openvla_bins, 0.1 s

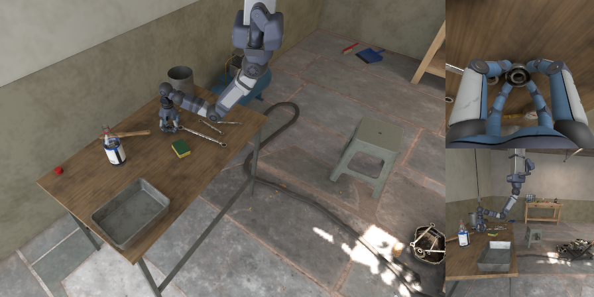R -287 -116 1602, -4 68 73, -71 -54 46, 41, tips 0 -31 146, 27 -1 146, 0 26 146, -30 0 146. Base. Camera 1892, 0 -68 -73

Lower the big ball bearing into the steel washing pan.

128 126 126 130 125 131 43 128 128 128 128 128 128 128 128 128 128 128 128 128 128 128
